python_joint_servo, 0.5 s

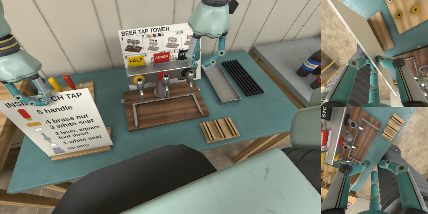R joints 116 54 -92 119 -110 123 31, 396 -260 370, 0 0 -100, -99 14 0, 24, tips 0 -20 147, 17 10 147, -17 10 146. L joints 94 36 -83 93 -128 136 0, 481 203 289, -21 3 -98, 97 -13 -21, 0, tips 0 10 145, 6 -4 145, -4 -4 146. Torso joints 386. Base. Head -21 54. Camera 95 -26 650, 54 -21 -81, -35 -94 0
right.servo_j([2.022, 0.950, -1.605, 2.072, -1.927, 2.154, 0.546])
right.gripper.move(0.024)
right.move_thumb(0.000, -0.020, 0.147)
right.move_index(0.017, 0.010, 0.147)
right.move_middle(-0.017, 0.010, 0.146)
left.servo_j([1.645, 0.637, -1.451, 1.627, -2.235, 2.379, 0.004])
left.gripper.move(0.000)
left.move_thumb(0.000, 0.010, 0.145)
left.move_index(0.006, -0.004, 0.145)
left.move_middle(-0.004, -0.004, 0.146)
torso.move(0.386)
base.move(0.000, 0.000, 0.000)
head.move(-0.360, 0.946)

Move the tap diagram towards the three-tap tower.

right.servo_j([2.023, 0.951, -1.604, 2.073, -1.926, 2.155, 0.547])
right.gripper.move(0.023)
right.move_index(0.016, 0.010, 0.146)
left.servo_j([1.630, 0.695, -1.391, 1.771, -2.247, 2.364, 0.095])
left.gripper.move(0.038)
left.move_thumb(0.000, -0.017, 0.126)
left.move_index(-0.026, 0.015, 0.113)
left.move_middle(0.029, 0.016, 0.112)
head.move(-0.359, 0.945)
